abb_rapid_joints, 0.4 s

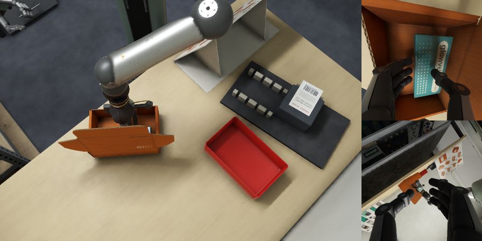R joints 8 91 -77 103 9 60 -27, 261 -320 923, 18 95 -26, -80 30 52, 31, tips 0 -25 145, 23 23 147, 0 24 147, -23 24 146. L joints 80 32 -104 93 -69 -23 -14, 568 177 879, 23 8 -97, 93 27 24, 39, tips 0 29 145, 23 -27 147, 0 -28 146, -23 -27 147. Torso joints 821. Base. Camera 848 434 1838, -34 -9 -94, -23 97 -1
T_ROB_R: MoveAbsJ [7.8,91.5,-77.3,103.4,9.3,59.5,-26.7], vmax, fine, tool0;
T_ROB_R: g_MoveTo 31.3;
T_ROB_R: Set_thumb [0.0,-25.3,144.7];
T_ROB_R: Set_index [23.0,23.4,146.5];
T_ROB_R: Set_middle [0.0,23.7,146.6];
T_ROB_R: Set_ring [-23.0,23.6,146.4];
T_ROB_L: MoveAbsJ [80.2,32.0,-103.6,93.1,-68.6,-23.2,-14.1], vmax, fine, tool0;
T_ROB_L: g_MoveTo 38.7;
T_ROB_L: Set_thumb [0.0,28.8,144.9];
T_ROB_L: Set_index [23.0,-27.3,146.6];
T_ROB_L: Set_middle [0.0,-27.6,146.3];
T_ROB_L: Set_ring [-23.0,-27.5,146.5];
Set_torso [820.7];
Set_base [0.0,0.0,0.0];

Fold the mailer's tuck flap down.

T_ROB_R: MoveAbsJ [12.8,92.5,-71.9,111.6,1.4,50.3,-6.3], vmax, fine, tool0;
T_ROB_R: g_MoveTo 32.0;
T_ROB_R: Set_thumb [0.0,-25.1,144.5];
T_ROB_R: Set_index [23.0,23.8,146.6];
T_ROB_R: Set_middle [0.0,23.9,146.1];
T_ROB_R: Set_ring [-23.0,24.0,146.5];
T_ROB_L: MoveAbsJ [86.1,34.5,-104.9,100.7,-72.6,-19.0,-7.5], vmax, fine, tool0;
T_ROB_L: g_MoveTo 33.4;
T_ROB_L: Set_thumb [0.0,26.6,144.9];
T_ROB_L: Set_index [23.0,-25.3,146.6];
T_ROB_L: Set_middle [0.0,-25.7,146.3];
T_ROB_L: Set_ring [-23.0,-25.5,146.5];
Set_torso [822.6];
